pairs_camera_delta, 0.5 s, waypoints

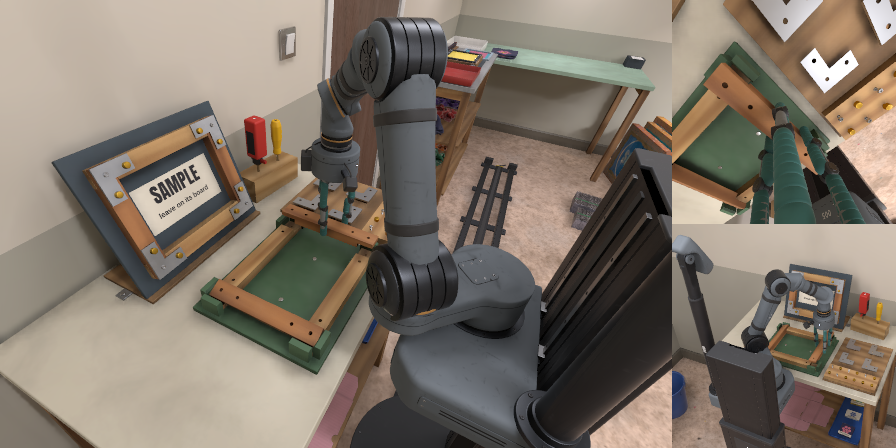R -13 -4 845, -7 79 62, 46 -52 72, 52. Base. Camera 582, 7 -78 -62

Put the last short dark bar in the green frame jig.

position x=-3 y=+20 z=+16 rotation rx=+0.0 ry=-0.4 rz=-0.3 grip=-6 | base forward=+0 left=+0 turn_left=+0.0
